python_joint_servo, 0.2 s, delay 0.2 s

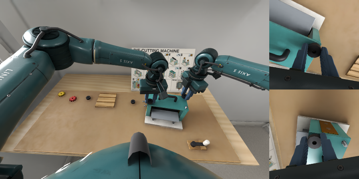R joints 83 52 -85 101 -94 89 -57, 467 -250 151, 0 2 -100, -97 -26 0, 26. L joints 100 2 -106 86 -80 75 85, 426 -63 153, 2 1 -100, -7 100 0, 26. Torso joints 461. Base. Camera 110 3 542, 71 2 -71, 3 -100 0
right.servo_j([1.442, 0.916, -1.488, 1.759, -1.638, 1.558, -0.990])
right.gripper.move(0.026)
left.servo_j([1.740, 0.033, -1.852, 1.495, -1.395, 1.316, 1.483])
left.gripper.move(0.026)
torso.move(0.461)
base.move(0.000, 0.000, 0.000)

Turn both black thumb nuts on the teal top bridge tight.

right.servo_j([1.467, 0.916, -1.510, 1.766, -1.625, 1.551, -0.088])
right.gripper.move(0.000)
left.servo_j([1.709, 0.048, -1.804, 1.496, -1.423, 1.360, 0.582])
left.gripper.move(0.000)
torso.move(0.458)
